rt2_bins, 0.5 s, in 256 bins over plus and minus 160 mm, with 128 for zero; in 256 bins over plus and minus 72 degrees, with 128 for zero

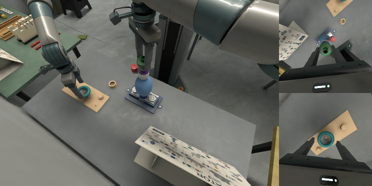R 605 -248 90, 0 0 -100, -70 -71 0, 97. L 432 59 316, 0 0 -100, -50 -87 0, 54. Base. Camera 767 260 713, -43 -29 -86, -53 85 -2

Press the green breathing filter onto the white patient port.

0 128 128 128 128 128 128 61 128 128 119 128 128 128 168 128 128 128
